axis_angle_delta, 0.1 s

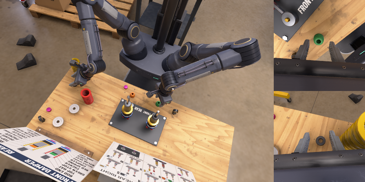R 462 -362 53, 24 -65 -72, -94 -34 0, 48. L 369 135 51, 0 0 -100, -76 -65 1, 48. Base. Camera 799 99 916, -45 -11 -89, -39 92 8

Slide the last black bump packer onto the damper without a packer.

right position: -0.1 0.0 -0.9
left position: 0.0 0.0 0.0
base: 0.0 0.0 0.0
